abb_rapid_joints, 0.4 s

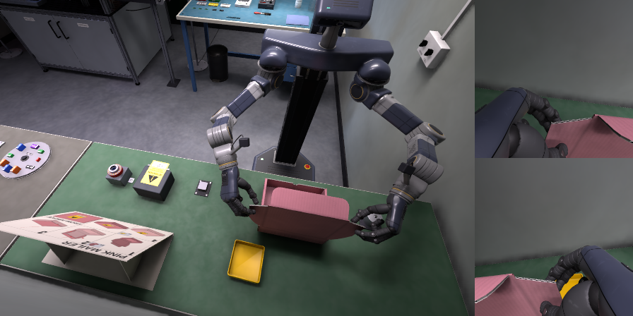R joints 33 76 -40 61 68 -66 43, 711 -187 1071, 19 74 -65, 97 -25 0, 19, tips 15 30 124, 24 64 125, 6 64 125, -10 40 66, -21 39 59. L joints 36 87 -67 65 83 -51 56, 710 125 1070, 18 -75 -64, -97 -24 0, 20, tips 15 -29 124, 23 -64 125, 6 -64 125, -10 -40 66, -21 -39 59. Torso joints 492. Base. Camera 991 -183 1699, -58 -11 -81, -20 98 1
T_ROB_R: MoveAbsJ [32.7,76.0,-40.4,61.3,68.1,-66.3,43.1], vmax, fine, tool0;
T_ROB_R: g_MoveTo 19.5;
T_ROB_R: Set_thumb [15.2,29.6,123.7];
T_ROB_R: Set_index [23.6,63.9,124.9];
T_ROB_R: Set_middle [6.4,64.2,125.0];
T_ROB_R: Set_ring [-9.9,40.1,65.5];
T_ROB_R: Set_little [-21.3,38.9,59.3];
T_ROB_L: MoveAbsJ [36.2,86.8,-66.5,65.0,82.9,-50.7,56.5], vmax, fine, tool0;
T_ROB_L: g_MoveTo 19.9;
T_ROB_L: Set_thumb [15.2,-29.4,123.9];
T_ROB_L: Set_index [23.5,-64.3,125.0];
T_ROB_L: Set_middle [6.3,-64.3,125.0];
T_ROB_L: Set_ring [-9.8,-40.1,65.6];
T_ROB_L: Set_little [-21.4,-39.0,59.1];
Set_torso [492.4];
Set_base [0.0,0.0,0.0];

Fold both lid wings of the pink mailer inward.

T_ROB_R: MoveAbsJ [32.7,76.0,-40.4,61.2,68.2,-66.3,43.0], vmax, fine, tool0;
T_ROB_R: g_MoveTo 21.3;
T_ROB_R: Set_thumb [15.2,28.5,123.9];
T_ROB_R: Set_index [23.6,65.0,125.2];
T_ROB_R: Set_middle [6.4,65.2,125.2];
T_ROB_R: Set_ring [-10.3,40.3,66.3];
T_ROB_R: Set_little [-21.0,39.9,59.6];
T_ROB_L: MoveAbsJ [36.2,87.1,-67.0,64.9,83.3,-50.4,56.5], vmax, fine, tool0;
T_ROB_L: g_MoveTo 21.2;
T_ROB_L: Set_thumb [15.2,-28.5,123.9];
T_ROB_L: Set_index [23.5,-65.2,124.9];
T_ROB_L: Set_middle [6.3,-65.3,125.0];
T_ROB_L: Set_ring [-9.8,-40.2,65.9];
T_ROB_L: Set_little [-21.4,-38.4,59.4];
Set_base [-0.1,-0.2,0.0];
